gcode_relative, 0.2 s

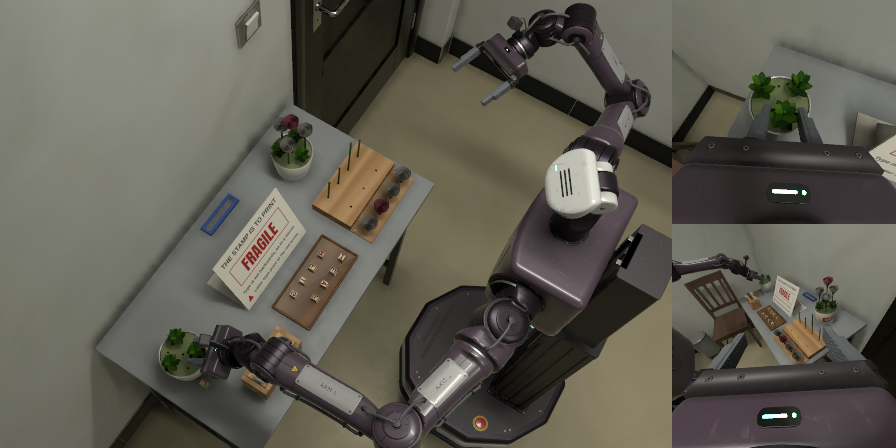R 397 -267 1142, 41 83 -38, 87 -48 -13, 110. L 617 564 902, 69 21 -69, 29 -96 0, 38. Base. Camera 165 786 2565, 19 -37 -91, -84 -53 3

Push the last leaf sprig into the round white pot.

T2 G91 G1 X-0.1 Y0.0 Z-11.1 A0.0 B0.0 C0.0 S26.6
